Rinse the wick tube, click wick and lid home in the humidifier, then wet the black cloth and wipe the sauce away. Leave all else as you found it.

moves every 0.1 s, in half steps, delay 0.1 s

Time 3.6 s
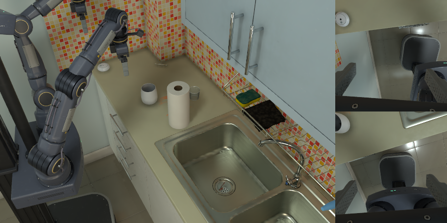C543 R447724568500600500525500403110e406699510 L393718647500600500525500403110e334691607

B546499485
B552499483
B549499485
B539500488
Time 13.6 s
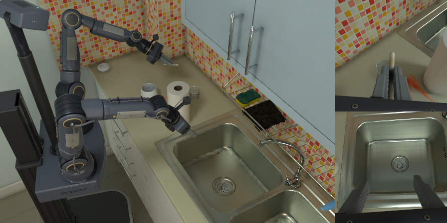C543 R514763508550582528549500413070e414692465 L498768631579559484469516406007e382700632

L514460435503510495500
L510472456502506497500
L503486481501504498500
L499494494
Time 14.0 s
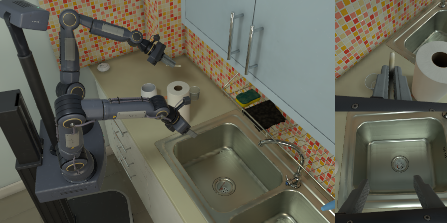C543 R514763508550582528549500413070e414692465 L501761619580557480464519409007e382697628

hold
hold
hold
hold
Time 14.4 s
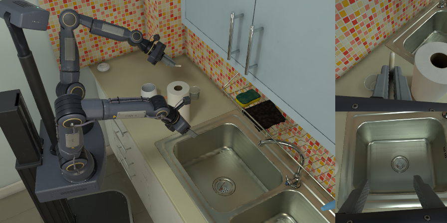C543 R514763508550582528549500413070e414692465 L501761619580557480463520409007e382697627

hold
R497498501 L497500501
hold
hold
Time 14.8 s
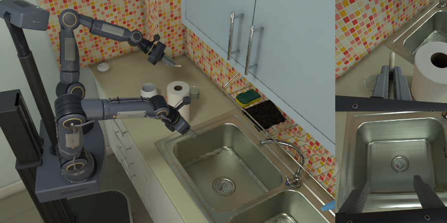C543 R514763508550582528549500413070e414692465 L501761619580557480463520409007e382697628

hold
B501498500
B502492502
B504483504
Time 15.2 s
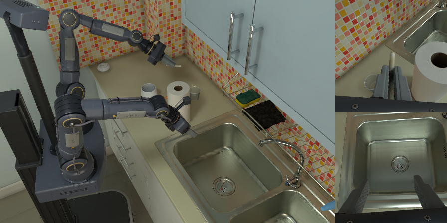C543 R514763508550582528549500413070e414692465 L501761619580557480463519409007e382697627

L499498494 B506474505
B508465507
B509457509
B511450510
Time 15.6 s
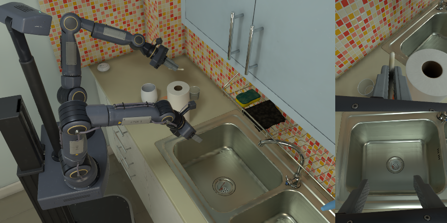C543 R520763500550582529550500414070e420692456 L505761610580557481465519409007e385697618

B513442511
B515438513
B515435514
B516431514
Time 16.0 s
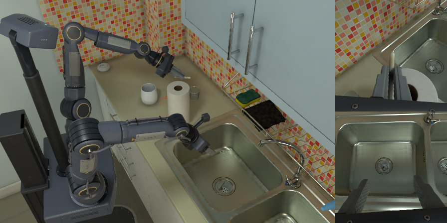C543 R531763482549582531553500415070e432692437 L512761592581557484468520407007e392697598

B516430514
B517429514
B516430514
B515433514
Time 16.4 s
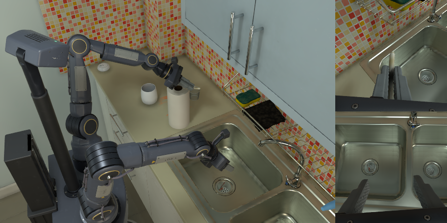C543 R546763461547582533557500418070e448692412 L523761570581557487472520406007e402697571

R496498502 B515435514
B514440512
B512447510
B511453509
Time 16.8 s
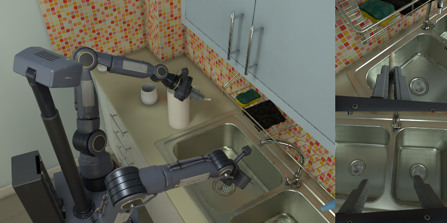C543 R560763443546582535560501420070e465692390 L533761551582557490475520405007e412697547

B510459509
B507468507
B505477505
B503486502
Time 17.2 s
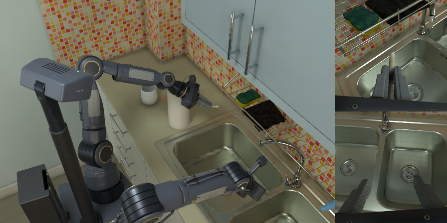C543 R568763433545582536561501421070e475692376 L539761540582557492477520405007e419697532

hold
hold
hold
hold
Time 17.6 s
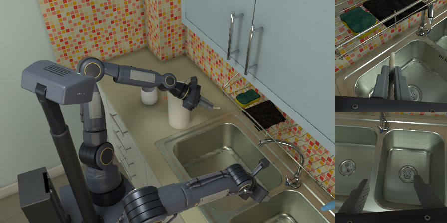C543 R569763432545582536562500421070e477692373 L539761539582557492478520405007e420697529

hold
hold
hold
R501510503498492496460 L506506487502506497500
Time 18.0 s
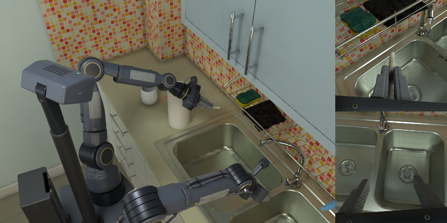C543 R569763432545582536562500421070e478692373 L540761539582557492477520405007e421697529

R506522509497480491460 L519518472507514493500
R514546519492462483460 L539536447513524484500
R520562525489448476500 L556548429518532476500
R524574530487440468460 L565558416522538469500
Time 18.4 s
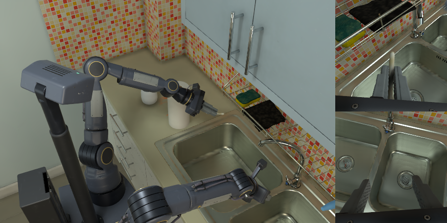C543 R571770434545580541575491435059e481692374 L545766531585551485467528410007e424701535

R530572531490440465500 L566554414525536466500
R535574535489440462500 L566554409527534463500
R543570537489444462500 L566554409527532463500
R553566544489448462500 L566556409526530460500
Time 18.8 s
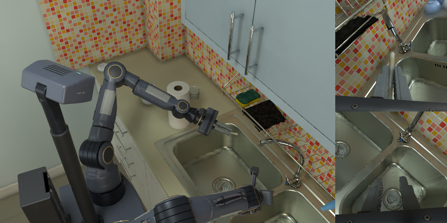C543 R579786442543573553590466473026e496700372 L559778513589534471456552427007e437726556

R564564549490450460500 L567556412526526457500
R575564554491452458500 L567554419526522457500
R580560552492458461500 L563544436522518462500
R585558556493460460500 L562530467515510477500
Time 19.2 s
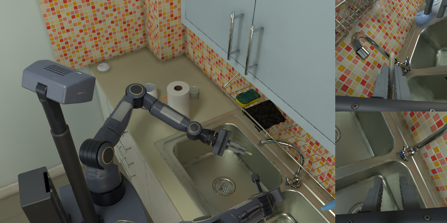C543 R593799452542565563581442507026e516719368 L574790496590515459463576446007e455761563

R588556560491460458500 L559518498508504488500
R583554559493464460500 L541504510503502495500
R579554559494466462500 L522502510
R566550553494474470500 L508498505
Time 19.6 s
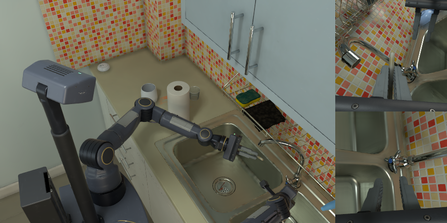C543 R611811464540557571557423530026e532746372 L584793495590509457468581451007e463779559

R552542548495484478500 L502498501
R533532545499492487500
R522528540
R512518529
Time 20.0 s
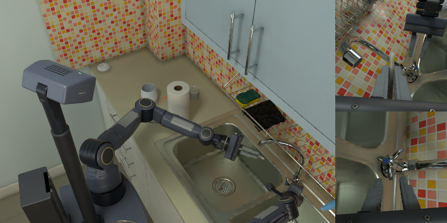C543 R621820473539554574542417537026e537766383 L585793496590509456468581451007e464779558

R506508520500500500474
R502502508
hold
hold
